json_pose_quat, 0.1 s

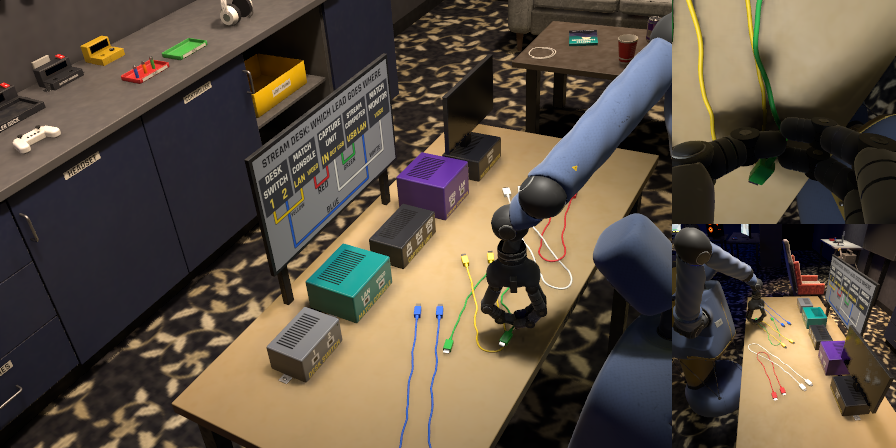R 400 -1 842, -5 0 -100, -73 -68 4, 0, tips 0 -9 159, 15 6 160, -15 5 161. Base. Camera -437 959 2022, 69 -44 -57, -61 -78 -13
{"arm": {"position": [0.400, -0.001, 0.842], "rotation": [0.012, 0.916, -0.400, -0.024], "gripper": 0.000, "thumb": [0.000, -0.009, 0.159], "index": [0.015, 0.006, 0.160], "middle": [-0.015, 0.005, 0.161]}, "base": [0.000, 0.000, 0.000]}

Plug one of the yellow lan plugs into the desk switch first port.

{"arm": {"position": [0.385, -0.018, 0.818], "rotation": [0.021, 0.921, -0.388, -0.029], "thumb": [0.000, -0.002, 0.154], "index": [0.015, 0.000, 0.157], "middle": [-0.015, -0.001, 0.157]}}
